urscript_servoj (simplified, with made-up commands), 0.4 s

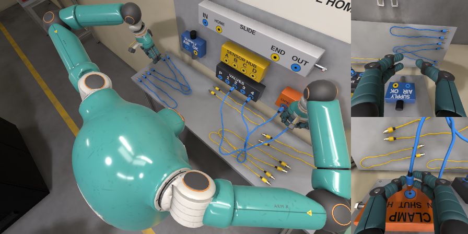R joints 64 64 -37 99 76 -100 -52, 510 -299 976, 15 0 -99, -8 100 -2, 10, tips 0 -13 146, 12 14 146, -12 13 146. L joints 84 105 -59 132 106 -85 -40, 337 333 1058, 13 0 -99, -1 100 0, 25, tips 0 22 145, 12 -21 146, -12 -20 147. Torso joints 476. Base. Camera 12 -297 1675, 25 44 -86, 73 -67 -13
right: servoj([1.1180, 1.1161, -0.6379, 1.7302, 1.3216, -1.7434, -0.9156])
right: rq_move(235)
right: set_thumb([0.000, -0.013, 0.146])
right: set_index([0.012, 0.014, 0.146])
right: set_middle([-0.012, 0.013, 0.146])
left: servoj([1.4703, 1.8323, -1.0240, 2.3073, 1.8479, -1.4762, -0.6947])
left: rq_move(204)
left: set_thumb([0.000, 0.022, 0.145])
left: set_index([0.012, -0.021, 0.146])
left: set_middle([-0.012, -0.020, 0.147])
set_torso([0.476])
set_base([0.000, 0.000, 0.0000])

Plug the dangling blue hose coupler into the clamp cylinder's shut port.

right: servoj([1.1217, 1.1111, -0.6406, 1.7213, 1.3193, -1.7430, -0.9192])
right: rq_move(255)
right: set_thumb([0.000, -0.001, 0.140])
right: set_index([0.012, 0.004, 0.142])
right: set_middle([-0.012, 0.003, 0.142])
left: rq_move(203)
left: set_index([0.012, -0.021, 0.147])
left: set_middle([-0.012, -0.021, 0.147])
set_base([0.000, 0.000, -0.0001])
